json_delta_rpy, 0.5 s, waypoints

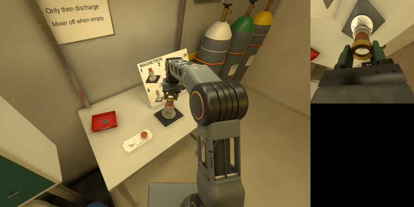R 560 87 164, 0 0 -100, -8 -100 0, 50. Base. Head 1 44. Camera 21 168 637, 71 1 -70, 1 -100 0

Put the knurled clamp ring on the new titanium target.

{"arm": {"position": {"x": -0.1, "y": 0.8, "z": -9.1}, "rotation": {"roll": 0.2, "pitch": 0.1, "yaw": 0.2}, "grip": 0.44}}
